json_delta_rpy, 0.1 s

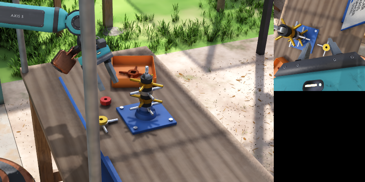R 545 -273 168, 26 -49 -83, -88 -47 0, 58. Camera 103 -1528 951, 34 78 -52, 92 -40 1

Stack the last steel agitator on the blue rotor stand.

{"arm": {"position": {"x": -4.7, "y": 0.3, "z": -20.4}, "rotation": {"roll": 0.0, "pitch": 0.0, "yaw": 3.3}}}
